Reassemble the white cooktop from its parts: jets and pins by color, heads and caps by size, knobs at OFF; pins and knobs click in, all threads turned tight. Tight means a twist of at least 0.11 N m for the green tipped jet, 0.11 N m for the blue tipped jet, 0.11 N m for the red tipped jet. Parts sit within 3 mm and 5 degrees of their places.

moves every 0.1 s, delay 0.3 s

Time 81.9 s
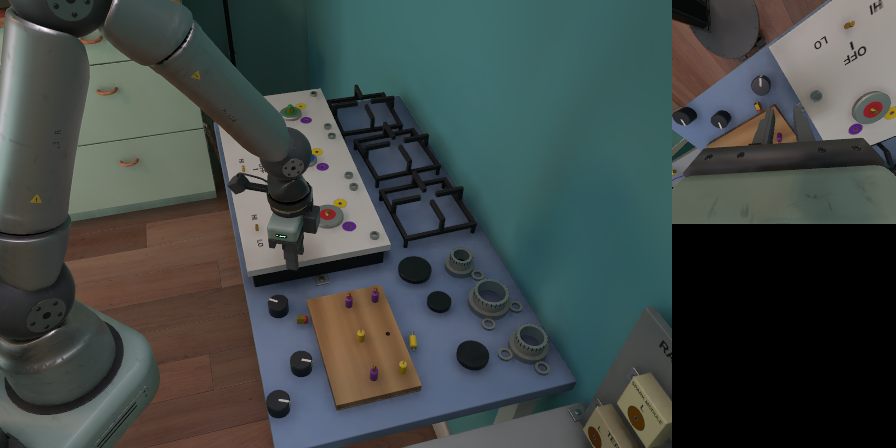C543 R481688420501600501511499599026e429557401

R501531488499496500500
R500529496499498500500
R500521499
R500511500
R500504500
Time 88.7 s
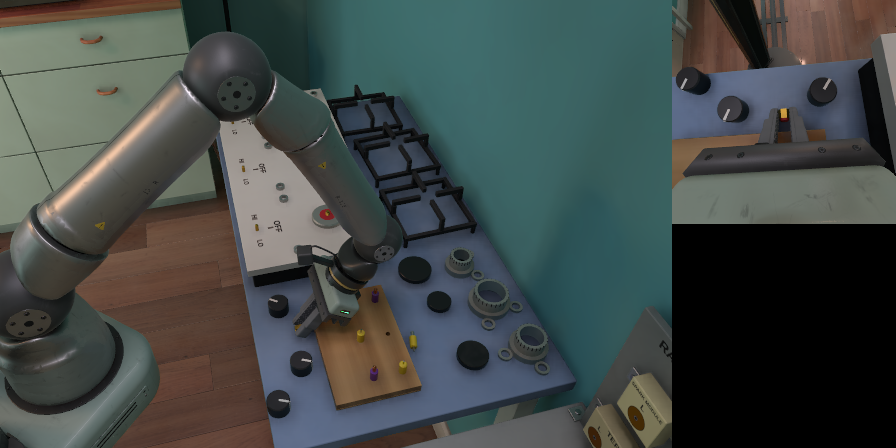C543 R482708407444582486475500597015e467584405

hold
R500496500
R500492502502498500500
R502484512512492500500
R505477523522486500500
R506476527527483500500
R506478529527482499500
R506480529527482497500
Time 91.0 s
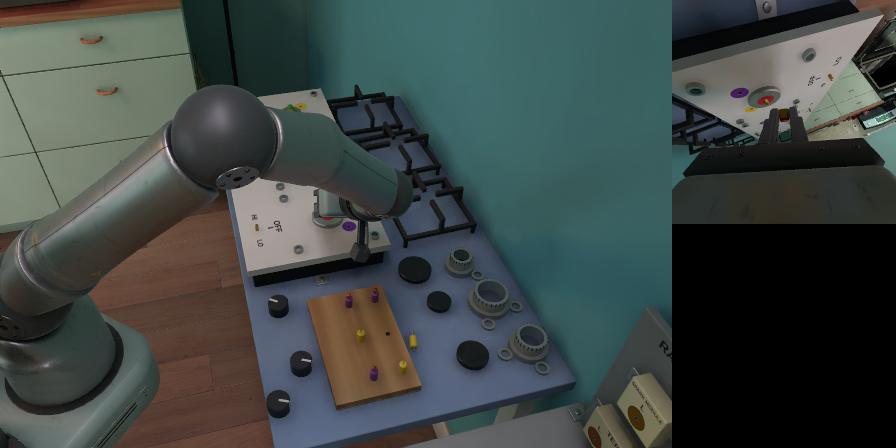C543 R492682458457565563410478462015e475586369

R501506504
R500502501
hold
R500500500500500500500
hold
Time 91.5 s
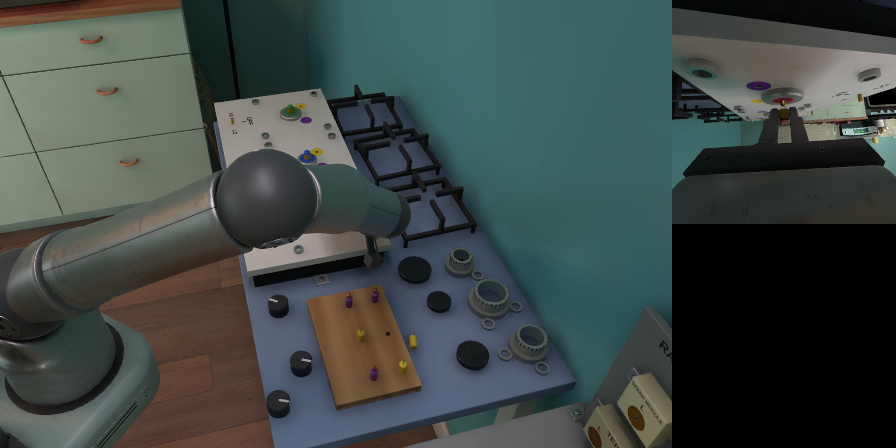C543 R494688464460558571413500451015e481595365

R500501500
R500503500
R500505500
R500506500
R500505500
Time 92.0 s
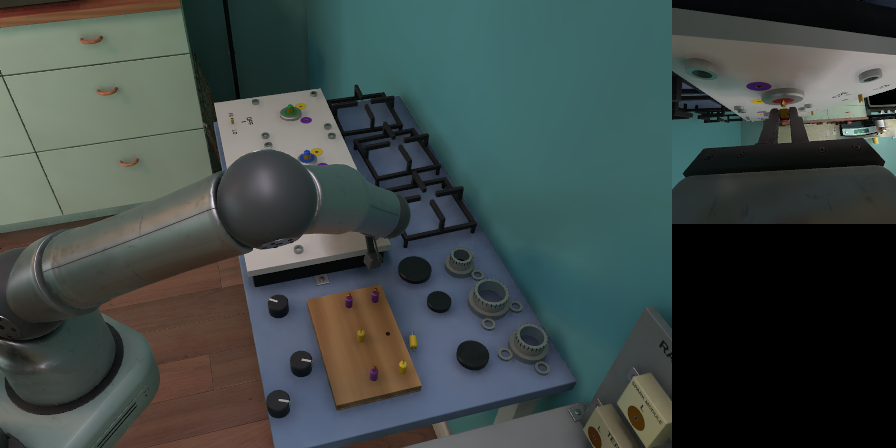C543 R494689464460558571413500451015e481596365

hold
hold
R500501500500500500511
hold
hold
hold
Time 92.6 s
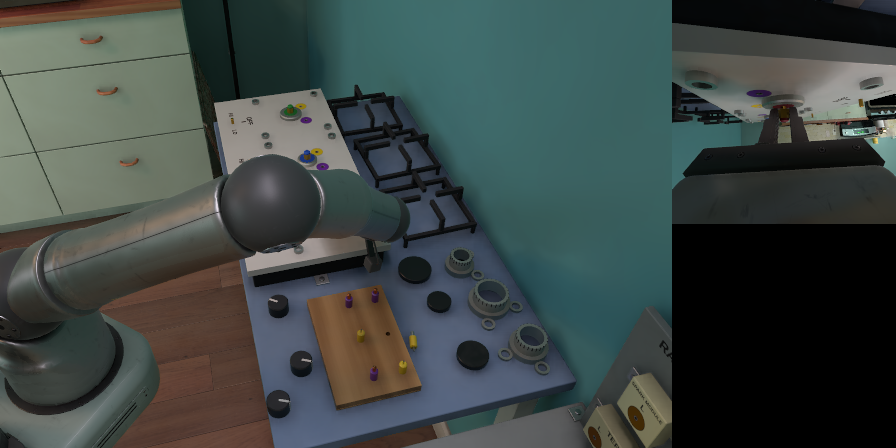C543 R494690464460558571413500451015e482597365

R500500500500499497500
R500500500499496492500
R500499500498491486500
R499499500497486481500
R500499500496484478500
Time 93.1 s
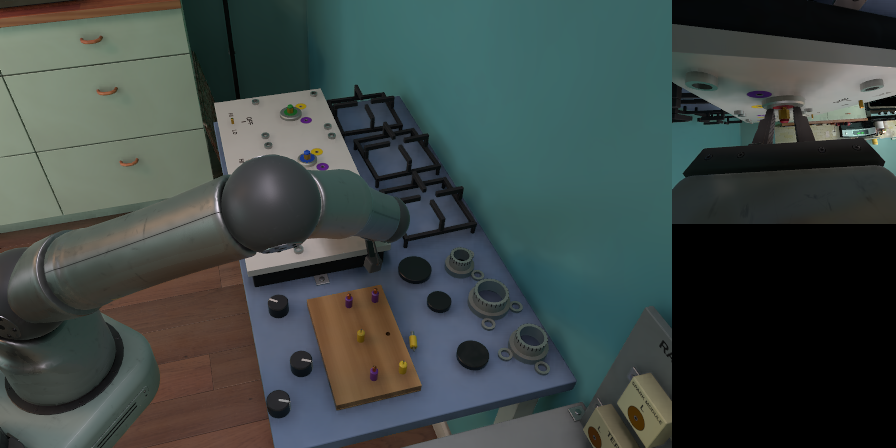C543 R494691464461559571414503449026e481596365

R500500500495482477500
R500501500494480478500
R501502499494479479500
R502503499494479480500
R503503499493479481500
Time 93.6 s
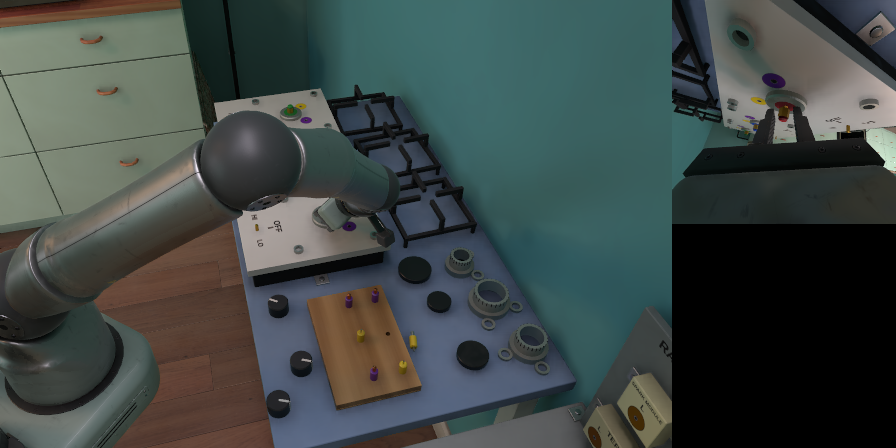C543 R493690464469578555439528426026e474585375

R504503499492477482500
R503503499492476483500
R502503500491476485500
R500502500490476486500
R500501501489475487500
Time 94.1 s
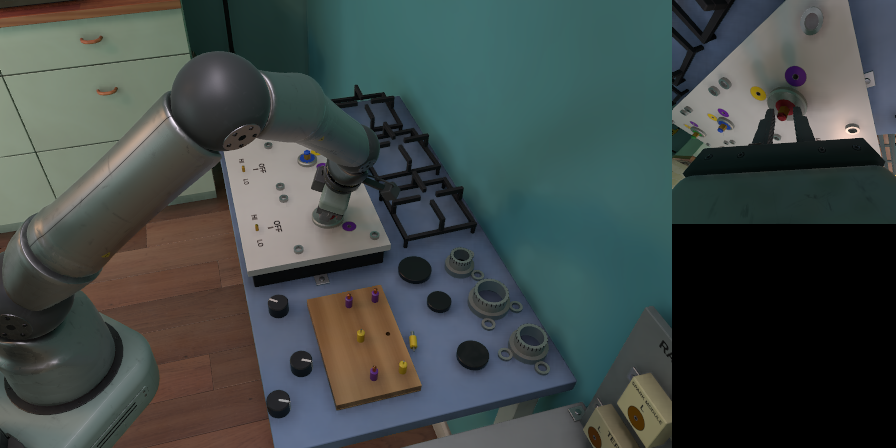C543 R494691464483594530493529404026e467578388

R500500500488475489500
R500501500489478491500
R500501500492484494500
R500500500495491497500
R500500500498496499500
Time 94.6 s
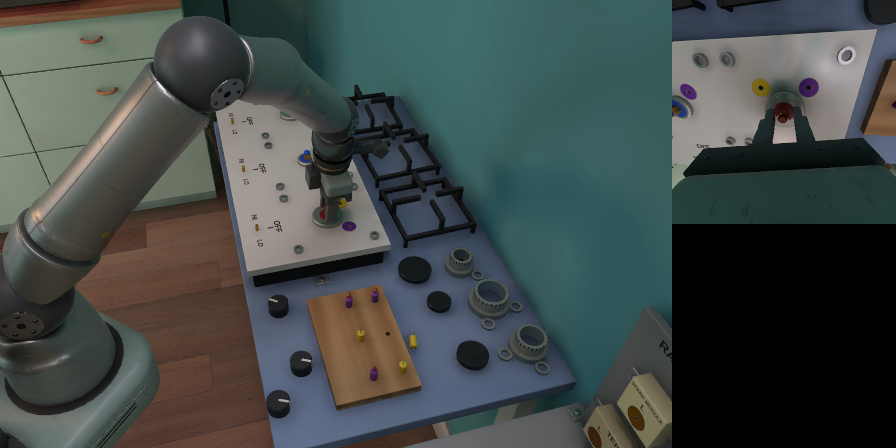C543 R494691464496600506538507408026e461576400

R500500500500499500474
hold
hold
hold
hold
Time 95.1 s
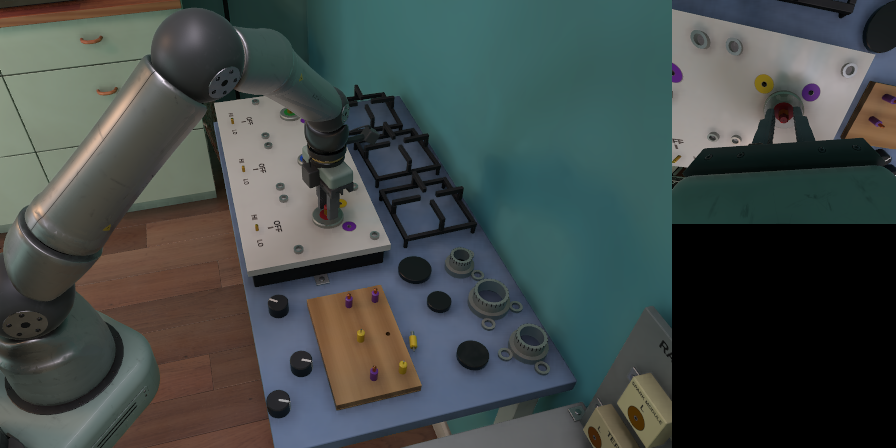C543 R494692464500600500550500413013e460576402

hold
R500501500
R500502500500504500500
R500502500500523500500
R500502500500543500500
R500502500500552500500
R500502500500553500500
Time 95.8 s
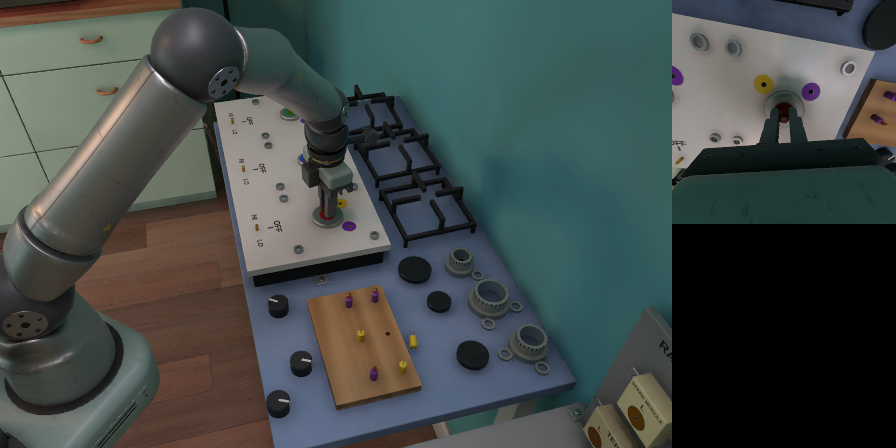C543 R494692464500600500536500407013e459575403

R500502500500554500500
R500502500500553500500
R500501500500553500500
R500501500500554500500
R500501500500554500500
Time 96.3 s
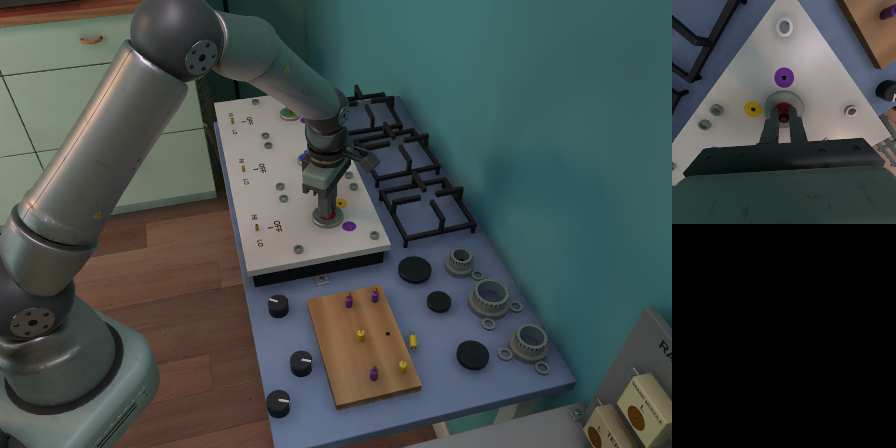C543 R494692464500600500433500426013e452573410

R500501500500553500500e485499517
R500501501500553500500
R500501501500553500500
R500501501500553500500
R501501501500553500500
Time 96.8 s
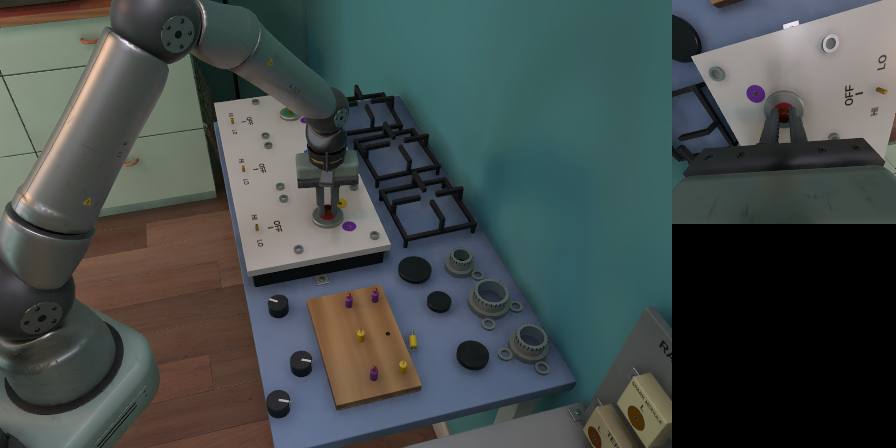C543 R494692464500600500401500510013e445572419

R501501501500553500500
R501501500500553500500
R501501500500553500500
R501501500500553500500
R501501500500553500500
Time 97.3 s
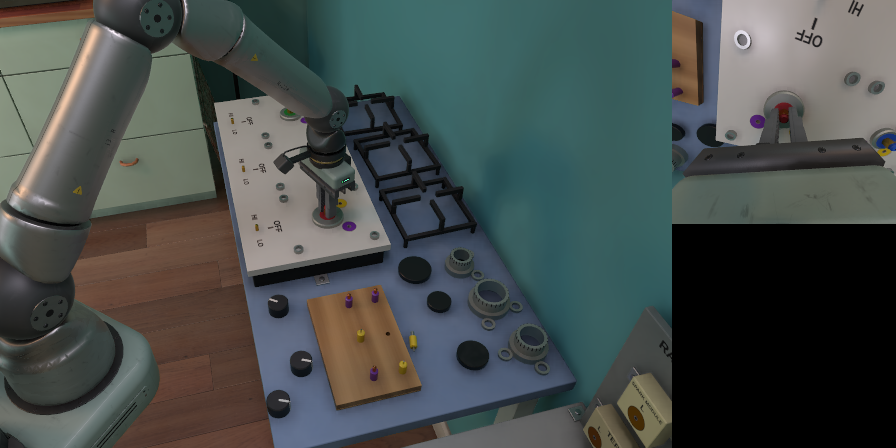C543 R494692464500600500458500591013e438573426

R501501500500553500500
R501501500500553500500
R501501500500553500500
R501501500500552500500
R501501500500552500500
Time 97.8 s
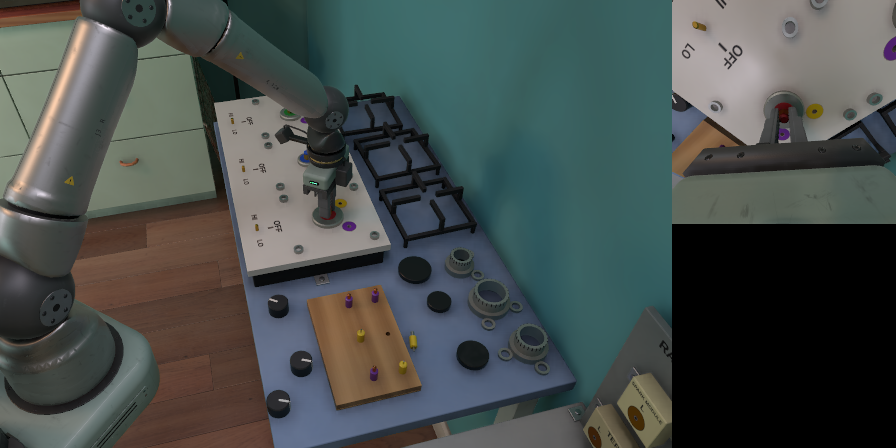C543 R494692464500600500564500577013e431576433

R501500500500553500500
R501500500500553500500
R500500500500553500500
R500500500500553500500
R500500500500553500500
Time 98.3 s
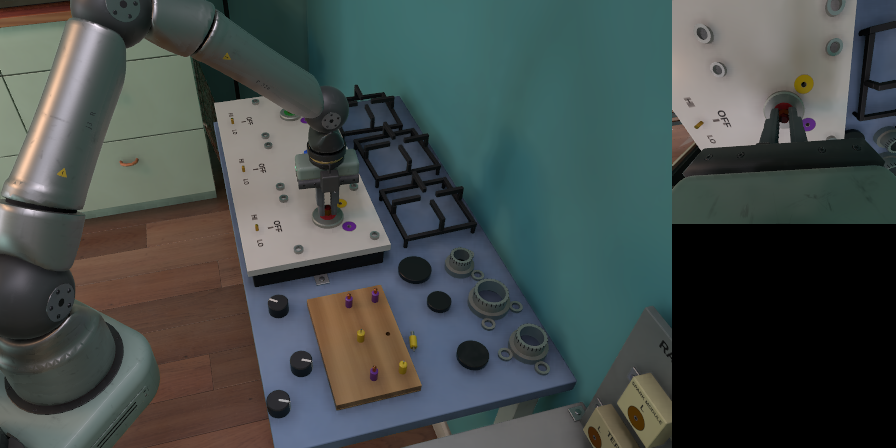C543 R494692464500600500600500496013e424580441

R500500500500553500500
R500500500500553500500e487515515
R500500500500548500500
R500500500500530500500
R500500500500510500500
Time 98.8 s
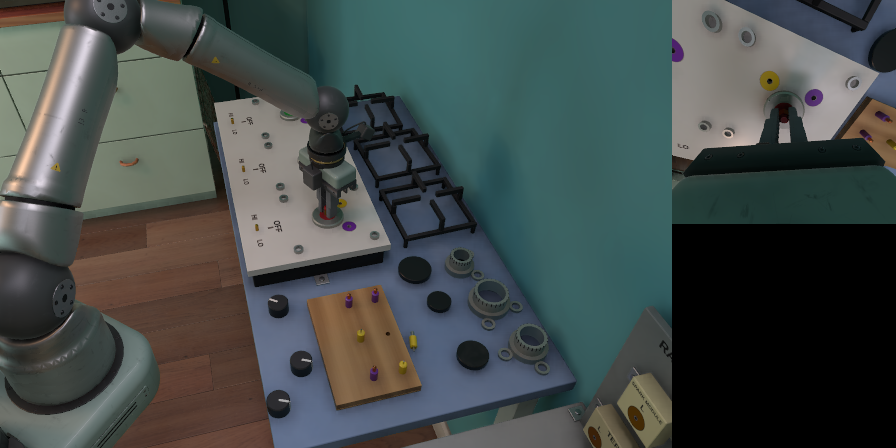C543 R494692464500600500548500412013e418587449

hold
hold
R500500500500500500510
R500500500500500500508
hold
hold
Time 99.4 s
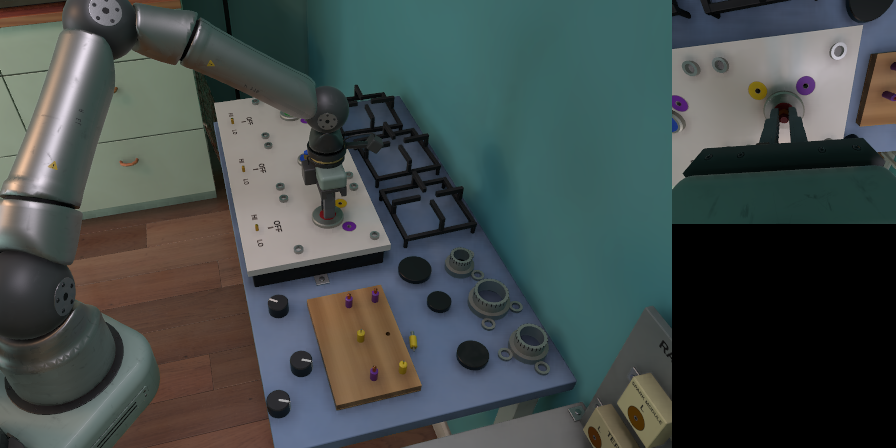C543 R494692464500600500523500403013e416589451

R500500500500487500500
R500500500500465500500
R500500500500451500500
R500500500500447500500
R500500500500446500500
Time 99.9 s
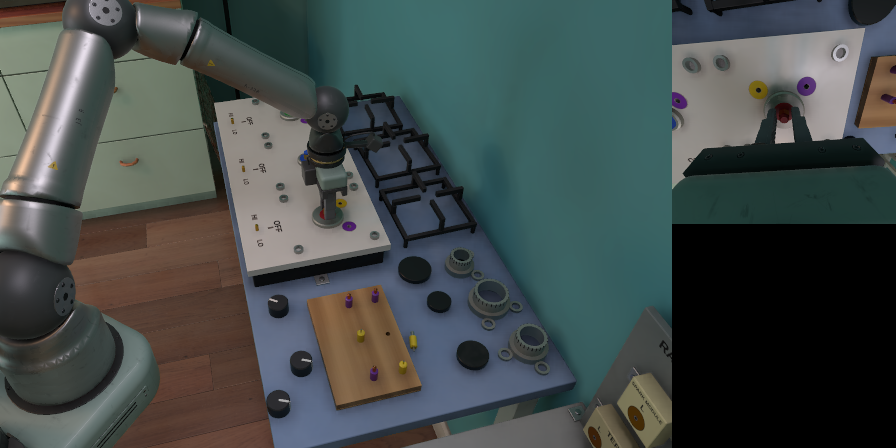C543 R494692464500600500538500408021e418587449

R500500500500446500500
R500500500500446500500
R500500500500446500500
R500499500500446500500e511492488
R500500500500446500500
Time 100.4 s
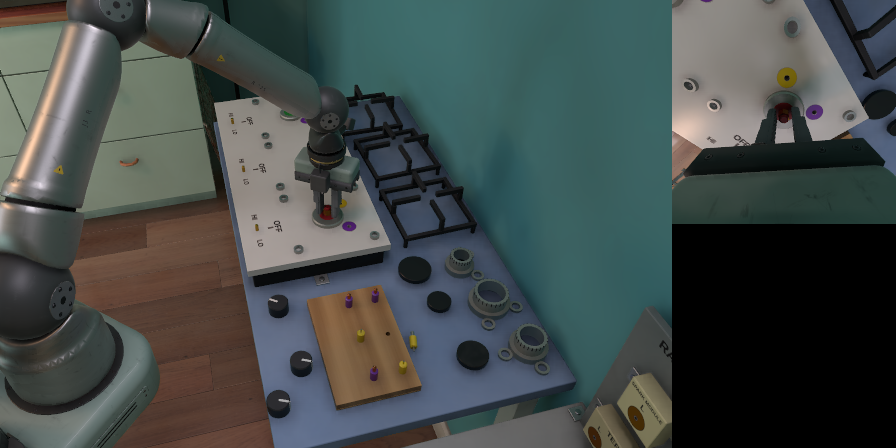C543 R494692464500600500600500496021e424580441

R500500500500446500500
R500500499500446501500
R500500500500446500500
R500500500500447500500
R500500500500447500500
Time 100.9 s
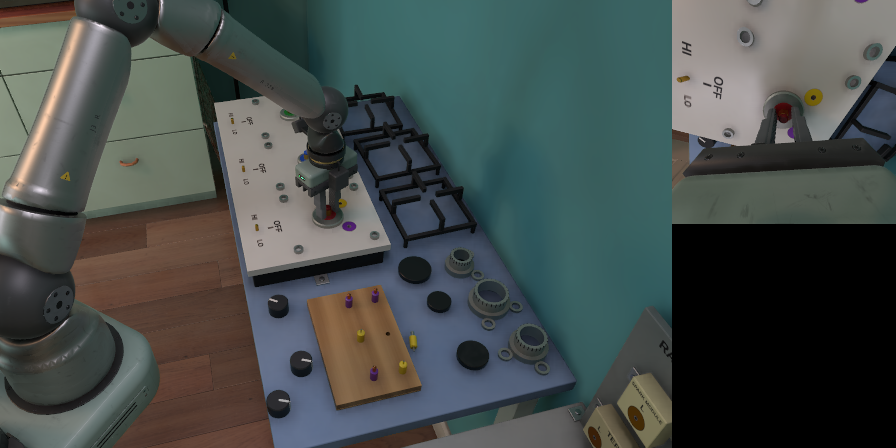C543 R494692464500600500553500585021e431576433

R500500500500446500500
R500500500500446500500
R500500500500447500500
R500500500500446500500
R500500500500446500500
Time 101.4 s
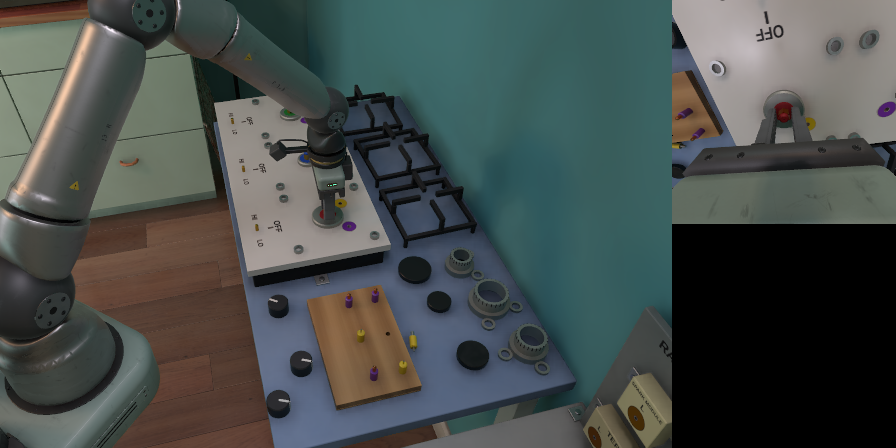C543 R494692464500600500463500593021e439573425

R500500500500446500500
R500500500500446500500
R500500500500447500500
R500500500500447500500
R500500500500446500500
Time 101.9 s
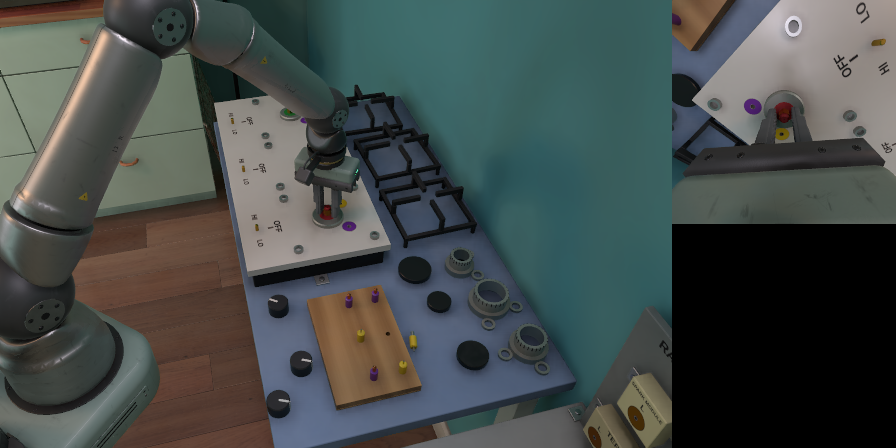C543 R494692464500600500401500514021e446572418

R500500500500446500500
R500500499500446500500
R500500500500446500500
R500500500500447500500
R500500500500446500500
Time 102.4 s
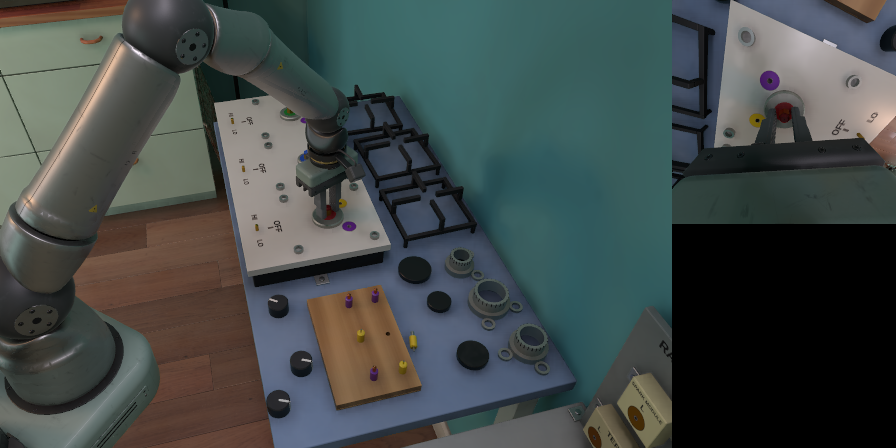C543 R494692464500600500447500415021e453573410

R500501500500458500500
R500501500500481500500
hold
hold
hold
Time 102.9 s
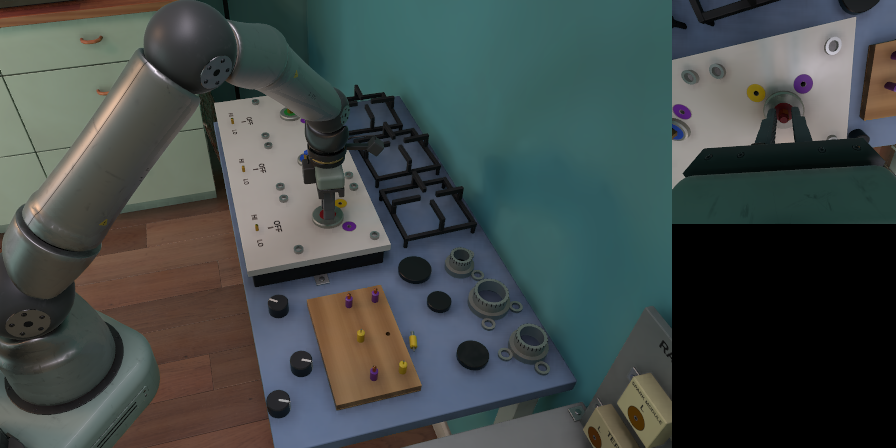C543 R494692464500600500524500403021e459575405

R500500500500501500479
hold
hold
hold
R500500500500511500500
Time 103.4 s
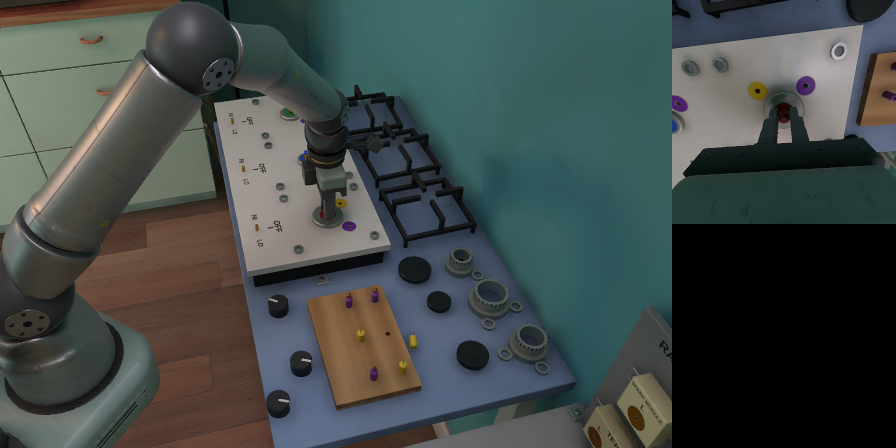C543 R494692464500600500523500403013e459575405

R500500500500532500500
R500500500500547500500
R500500500500551500500
R500500500500550500500e484496515
R500499500500550500500
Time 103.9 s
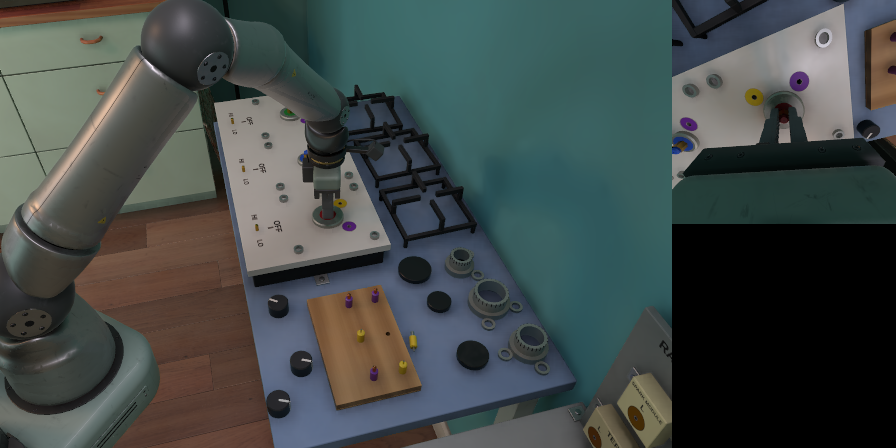C543 R494692464500600500480500402013e456574408

R500499500500550500500
R500499500500551500500
R500499500500551500500
R500499500500550500500
R500499501500550500500
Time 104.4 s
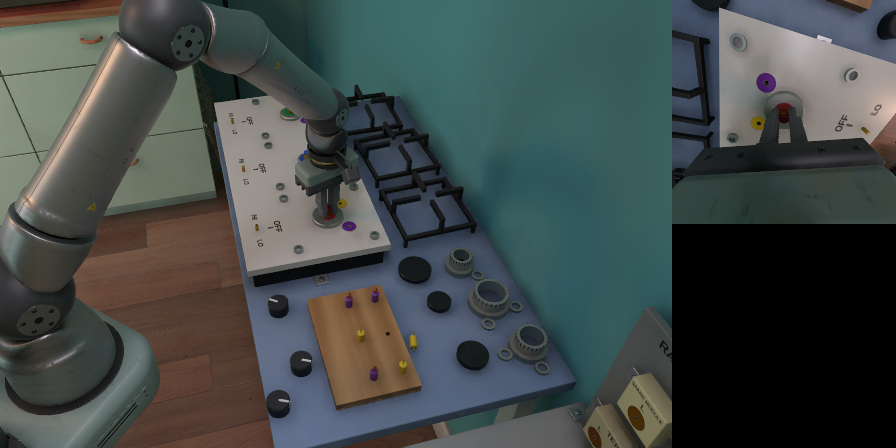C543 R494692464500600500408500462013e448573415

R500499501500551500500
R500499501500551500500
R501499500500550500500
R501499500500550500500
R501499500500550500500
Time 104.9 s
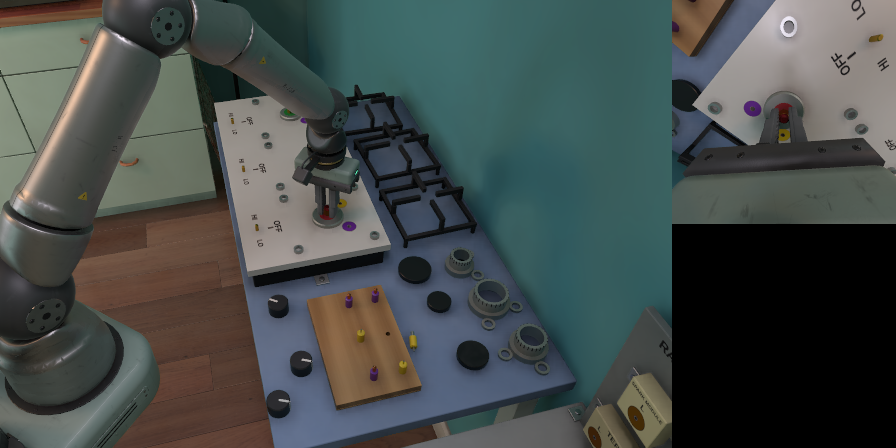C543 R494692464500600500417500556013e442573422

R501499500500551500500
R501499500500551500500
R501499500500550500500
R501499500500550500500
R501499500500551500500
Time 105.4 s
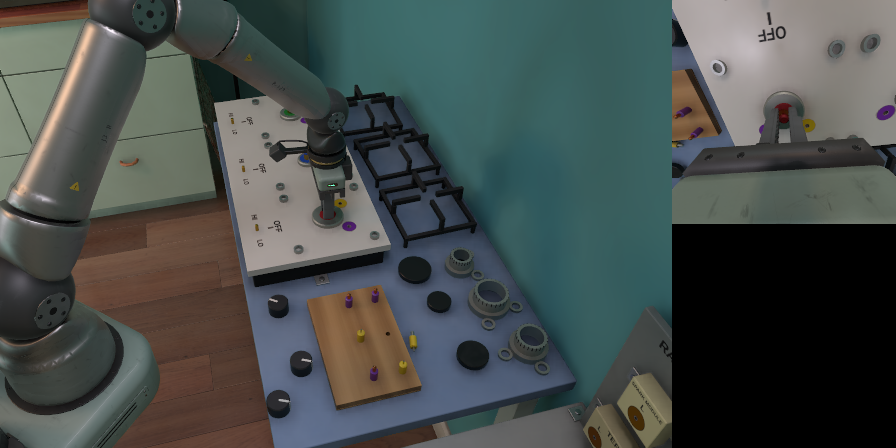C543 R494692464500600500510500600013e435574429

R501499500500551500500
R501499500500550500500
R501498500500550500500
R501498500500550500500
R501498500500551500500
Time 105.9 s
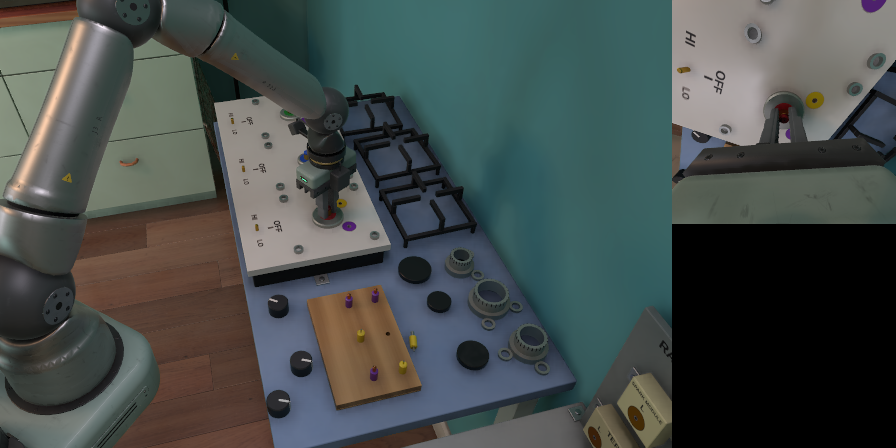C543 R494692464500600500588500547013e429577436

R500498500500551500500
R500498500500550500500e486511515
R500498500500550500500
R500498500500550500500
R500498500500551500500
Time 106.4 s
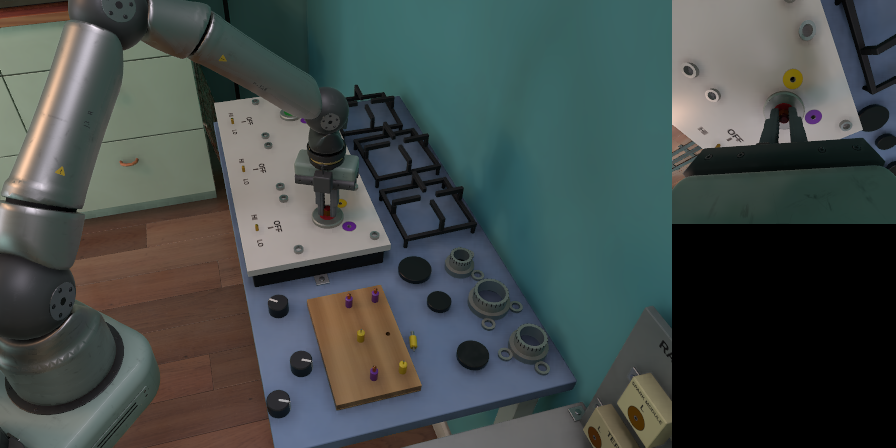C543 R494692464500600500592500462013e422583444

R500498500500551500500
R500498500500539500500
R500498500500518500500
hold
hold
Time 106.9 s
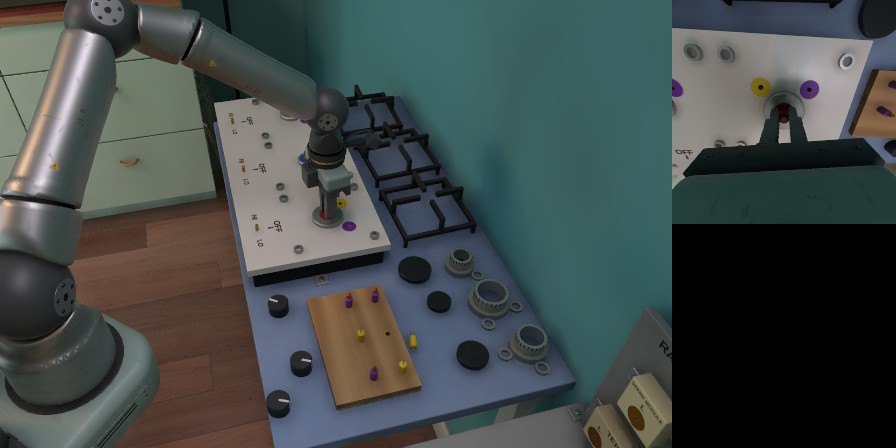C543 R494692464500600500524500403013e416589451

R500498500500499500510
R500498500500499500508
hold
hold
R499501500500496500500
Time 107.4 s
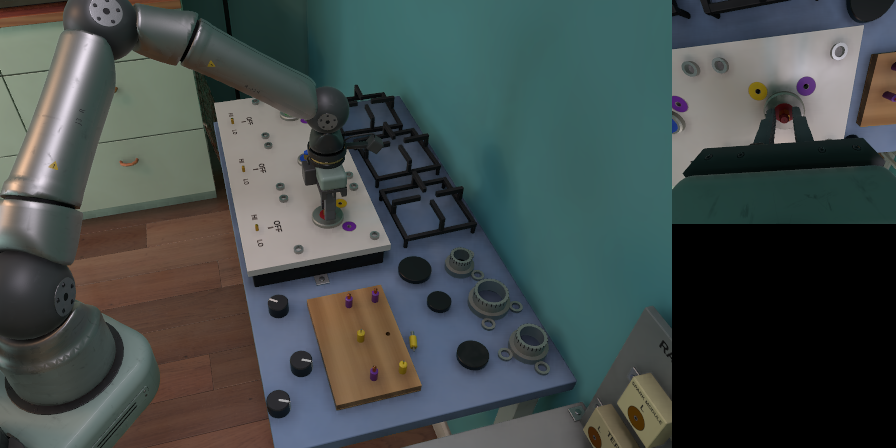C543 R494692464500600500523500403021e416589451

R500500500500477500500
R500500500500457500500
R500500499500448500500
R500500499500446500500
R500500500500446500500
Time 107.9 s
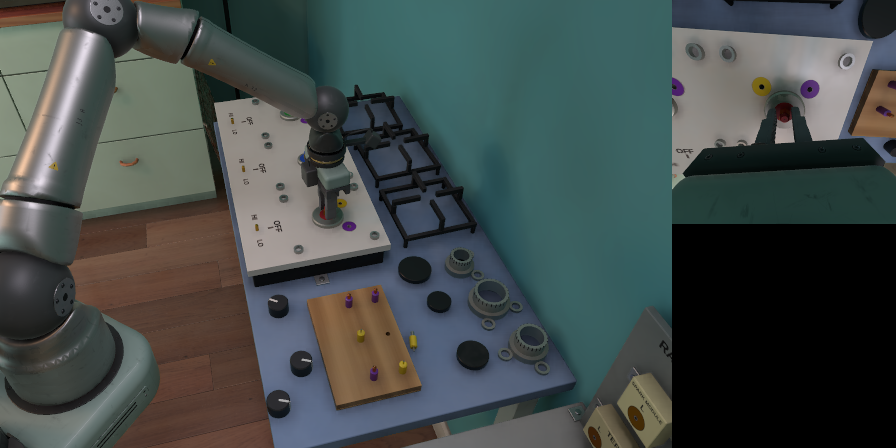C543 R494692464500600500555500417021e418587448

R500500500500446500500e511490488
R500499500500446500500
R500500500500446500500
R500500500500446500500
R500500500500446500500
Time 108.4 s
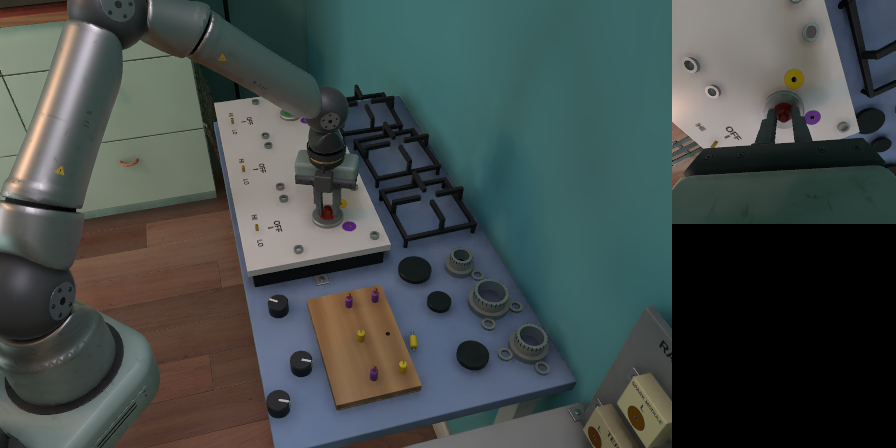C543 R494692464500600500600500507021e424580441

R500500500500447500500
R500500500500446500500
R500500500500446500500
R500499500500446500500
R500499500500446500500
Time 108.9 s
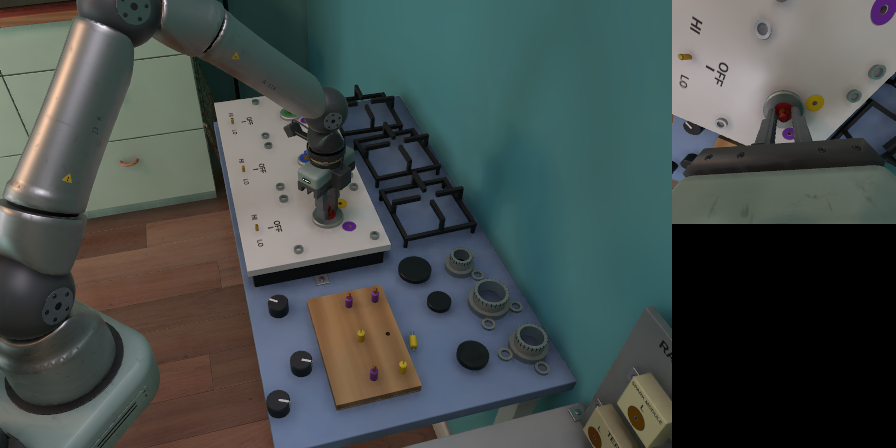C543 R494692464501600500534500594021e432575432

R500500500499446500500
R500500500499447500500
R500500500500446500500
R500500500500446501500
R500500500500446501500
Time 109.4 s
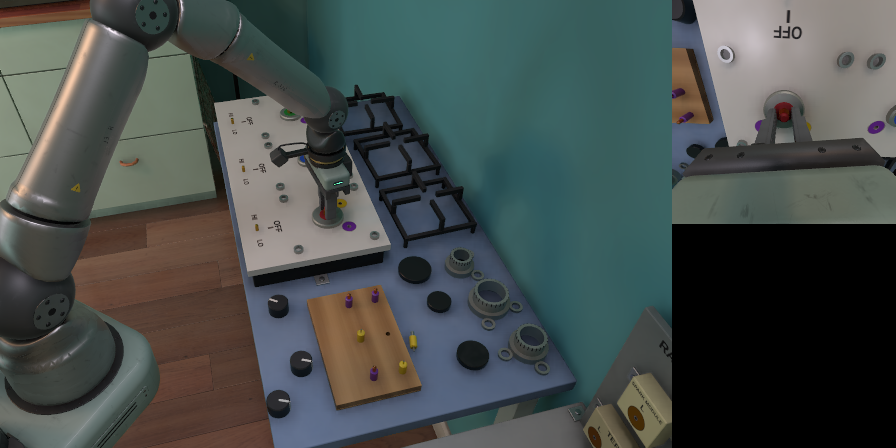C543 R494692464501600500436500577021e439573425

R500501500500446500500
R500500499500446500500
R500500500500446500500
R500500500500446500500
R500500500500447500500
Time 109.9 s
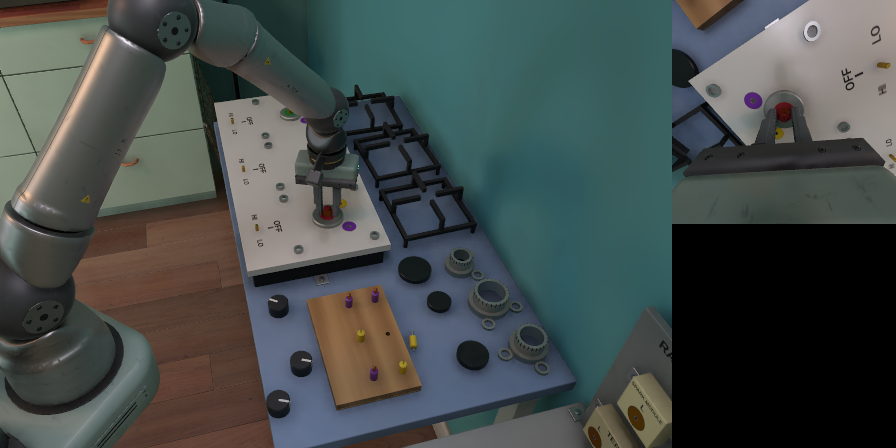C543 R494692464500600500400500493021e446572417

R500500500500447500500
R500501500500446500500e510502489
R500500500500446500500
R500500500500446500500
R500500499500450500500
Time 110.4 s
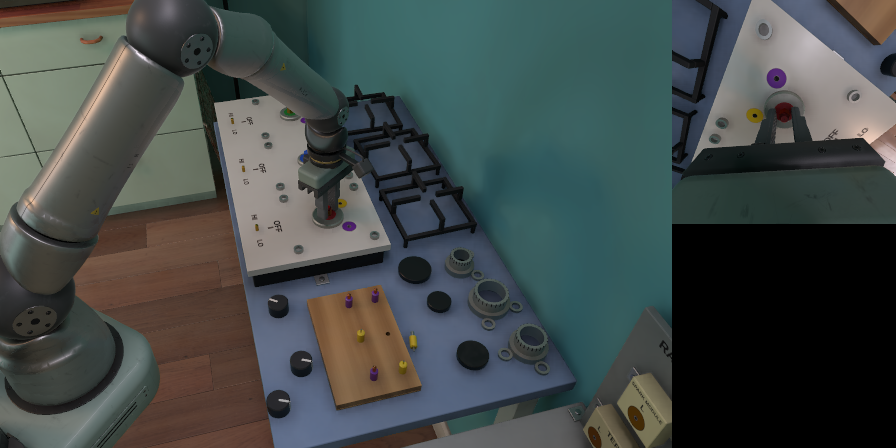C543 R494692464500600500456500410021e453573410

R500500500500469500500
hold
hold
hold
R500500500500500500479
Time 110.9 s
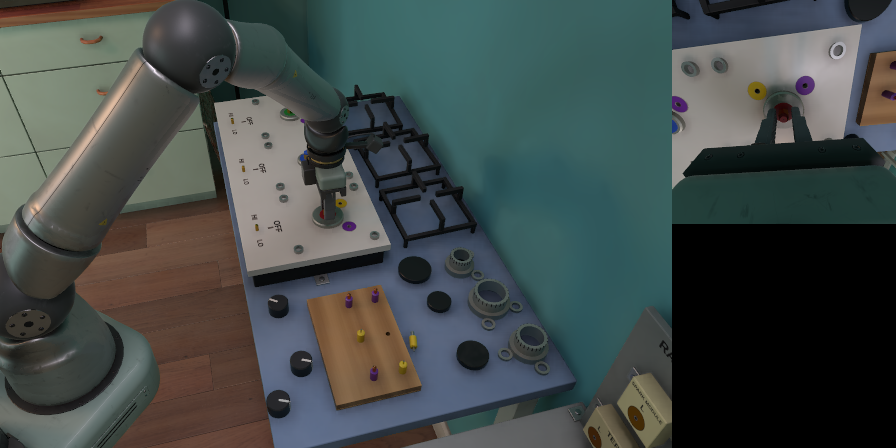C543 R494692464501600500524500403021e458575405

hold
hold
hold
R500500500500512500500
R500500500500533500500
R500500500500546500500
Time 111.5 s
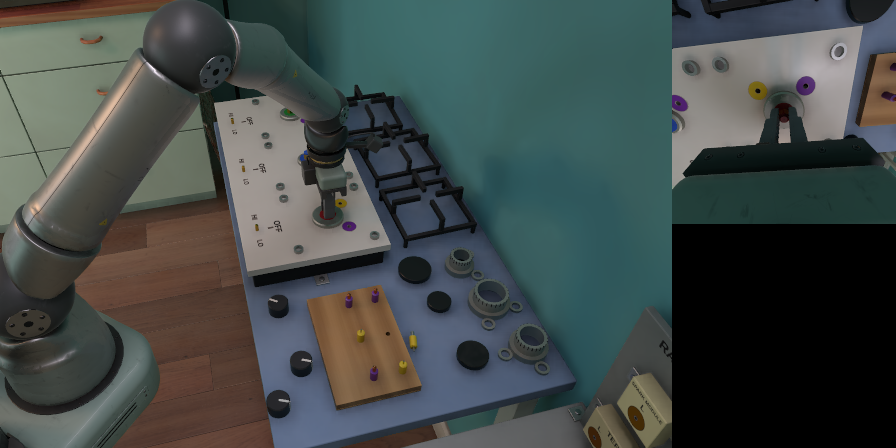C543 R494692464500600500524500403013e458575405

R500500500500550500500
R500500500500551500500
R500500500500551500500
R500500500500550500500
R500500500500550500500
